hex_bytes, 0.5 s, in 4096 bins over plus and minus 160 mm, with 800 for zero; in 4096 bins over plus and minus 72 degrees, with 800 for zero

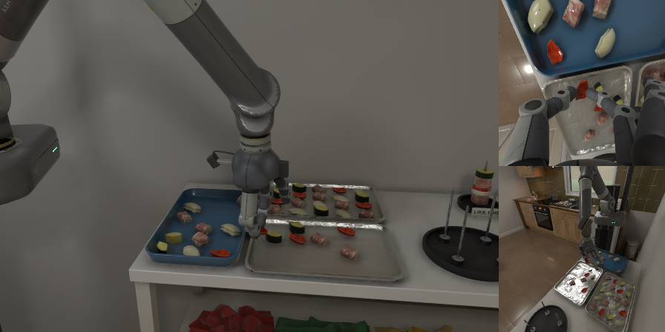R 15 422 787, 3 99 10, 35 -10 93, 15, tips 0 -21 176, 30 111 168, 0 17 178, -30 111 168. Base. Camera 491, 0 35 94, 100 1 0

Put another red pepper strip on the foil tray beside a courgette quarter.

6EC7C193F8018007C5FFE800800800800800800800800800800800800800800800
